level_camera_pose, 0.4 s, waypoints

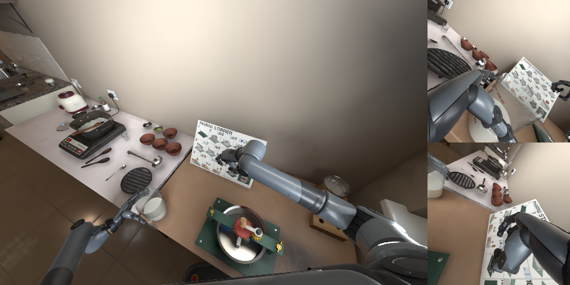R 62 595 405, -1 100 0, -70 -1 72, 15, tips 17 25 107, 26 69 109, 6 44 75, -13 40 67. L -323 704 259, 96 19 21, 21 1 -98, 96, tips 17 27 114, 31 -121 114, 6 -122 114, -20 -123 111. Base. Head -4 46. Camera 798, 0 72 69, 100 0 0
R516649351499600500430499572015t500500500i500500500m500500500r500500500 L419676315596519521521501402096t500500500i500500500m500500500r500500500 B500500500 E500500

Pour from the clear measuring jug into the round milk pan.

L420676315t500503499i500499500m500501500r500499499
